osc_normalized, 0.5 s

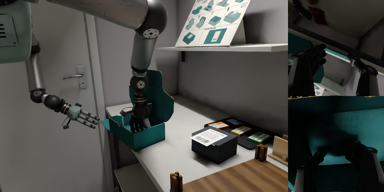R 485 23 800, 1 1 -100, -5 100 1, 49, tips 0 -33 145, 23 33 147, 0 33 147, -23 33 147. L 342 300 798, 75 -36 -55, 19 92 -34, 57, tips 0 40 145, 23 -35 147, 0 -35 146, -23 -35 147. Base. Camera 113 -671 1186, 47 84 -26, 86 -50 -6

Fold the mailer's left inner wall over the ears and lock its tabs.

[0.000, 0.000, 0.000, 0.000, 0.000, 0.000, 0.15, 0.000, -0.012, -0.002, 0.000, 0.000, 0.000, 0.000, 0.000, 0.000, 0.000, -0.009, 0.000, -0.095, 0.120, -0.403, -0.004, -0.013, 0.368, 0.07, 0.000, -0.007, 0.000, 0.000, 0.000, 0.000, 0.000, -0.009, 0.000, 0.000, 0.000, 0.000, 0.000, 0.000, 0.000]
